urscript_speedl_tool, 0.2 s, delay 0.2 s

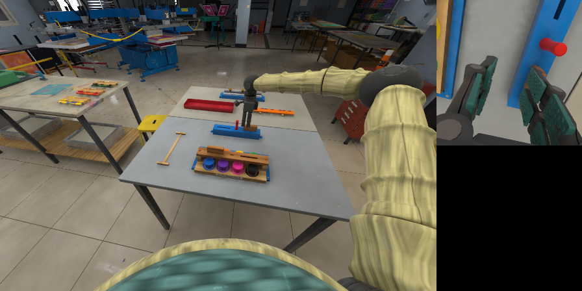R 169 527 767, -1 100 0, 18 1 98, 42. Base. Head -4 43. Camera 680, 0 69 73, 100 0 0

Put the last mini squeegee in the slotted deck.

speedl(in_tool([-0.051, 0.080, 0.042, 0.00, 0.00, 0.00]), a=5)
rq_move(158)
set_base([0.000, 0.000, 0.00])
set_head([0.00, 0.00])
